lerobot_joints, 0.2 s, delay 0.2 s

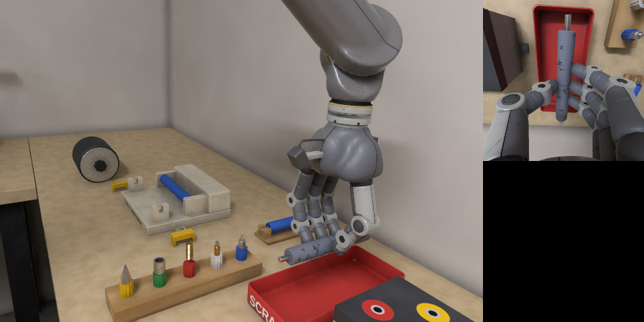R joints 70 49 2 81 -17 59 -119, 296 -599 912, 0 1 -100, 82 58 0, 16, tips 0 -19 175, 30 20 178, 0 19 178, -30 19 178. Torso joints 800. Base. Camera -195 -474 1175, 95 4 -30, 6 -100 5
{"j1.pos": 69.6, "j2.pos": 48.8, "j3.pos": 1.7, "j4.pos": 81.1, "j5.pos": -17.2, "j6.pos": 58.8, "j7.pos": -118.6, "grip.pos": 10, "thumb_x.pos": 0.0, "thumb_y.pos": -19.5, "thumb_z.pos": 175.2, "index_x.pos": 30.3, "index_y.pos": 19.6, "index_z.pos": 178.1, "middle_x.pos": 0.0, "middle_y.pos": 19.4, "middle_z.pos": 178.4, "ring_x.pos": -30.3, "ring_y.pos": 19.0, "ring_z.pos": 178.3, "t1.pos": 800.0, "forward.pos": 0.0, "left.pos": 0.0, "turn_left.pos": 0.0}

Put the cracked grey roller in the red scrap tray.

{"j1.pos": 70.1, "j2.pos": 50.8, "j3.pos": 1.8, "j4.pos": 80.9, "j5.pos": -16.7, "j6.pos": 56.1, "j7.pos": -118.5, "grip.pos": 0, "thumb_x.pos": 0.0, "thumb_y.pos": 10.4, "thumb_z.pos": 159.6, "index_x.pos": 30.3, "index_y.pos": 1.8, "index_z.pos": 170.5, "middle_x.pos": 0.0, "middle_y.pos": 0.7, "middle_z.pos": 170.6, "ring_x.pos": -30.3, "ring_y.pos": -0.4, "ring_z.pos": 170.9, "t1.pos": 800.0, "forward.pos": -0.3, "left.pos": 0.0, "turn_left.pos": 0.0}
